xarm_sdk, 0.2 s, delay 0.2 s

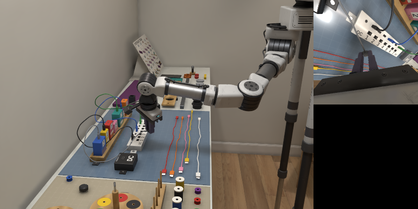R 766 264 841, 4 -34 -94, 72 -64 27, 15. Base. Camera 551 1435 1381, 15 -93 -34, -99 -15 -2
arm.set_servo_cartesian([765.9, 264.1, 841.0, 164.2, 12.6, 44.6])
arm.set_gripper_position(113)
base.move(0.0, 0.0, 0.0)

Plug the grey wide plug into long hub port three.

arm.set_servo_cartesian([786.2, 244.1, 871.3, 162.7, -8.4, 34.1])
arm.set_gripper_position(0)
base.move(-0.2, -0.2, 0.0)
